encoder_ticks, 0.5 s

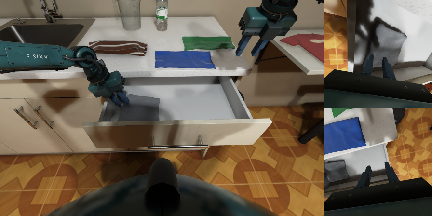R joints 105 47 -91 88 -90 89 41, 555 -261 1033, 26 0 -96, 0 -100 0, 39. L joints 101 39 -121 87 -62 50 35, 522 152 844, 5 -37 -93, 0 -93 37, 25. Torso joints 342. Base. Head 0 48. Camera 108 0 1268, 67 0 -74, 0 -100 0
3245,2586,1014,3052,1025,3059,2515,39,3194,2486,670,3041,1345,2619,2448,25,342,0,0,2048,2049,2594

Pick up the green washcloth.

3245,2586,1014,3052,1025,3060,2515,39,3293,2490,652,3054,1350,2709,2437,44,342,0,0,2048,2049,2593
